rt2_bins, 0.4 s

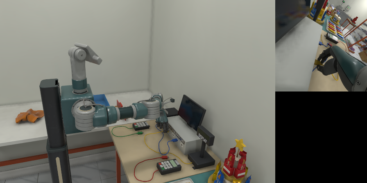R 575 24 61, 10 -4 -99, -17 -98 3, 11, tips 15 34 124, 24 61 126, 6 58 125, -11 43 56, -22 42 51. Base. Camera 14 -1052 825, 30 88 -38, 95 -31 2

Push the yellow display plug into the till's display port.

0 130 129 128 128 128 128 255 128 134 126 127 125 127 128 125 126 128 128 128 128 128 128 128 128 128
